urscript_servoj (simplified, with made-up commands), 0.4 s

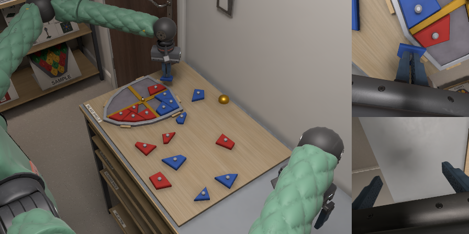R joints -7 114 13 108 114 -87 22, 621 -581 272, 0 0 -100, 0 100 0, 110. L joints 99 46 -99 102 -85 86 -81, 796 222 86, 1 0 -100, -70 72 -1, 6. Torso joints 517. Base. Camera 82 -834 1084, 42 58 -70, 81 -59 -1
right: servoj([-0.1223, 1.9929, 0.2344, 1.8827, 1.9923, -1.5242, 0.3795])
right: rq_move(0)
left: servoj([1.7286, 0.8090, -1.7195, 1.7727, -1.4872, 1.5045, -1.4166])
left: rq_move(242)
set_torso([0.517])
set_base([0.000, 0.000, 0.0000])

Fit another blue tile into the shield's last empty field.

right: servoj([-0.1254, 1.9941, 0.2353, 1.8803, 1.9926, -1.5234, 0.3778])
left: servoj([1.7530, 0.9213, -1.7300, 2.0293, -1.4854, 1.5042, -0.9431])
left: rq_move(255)
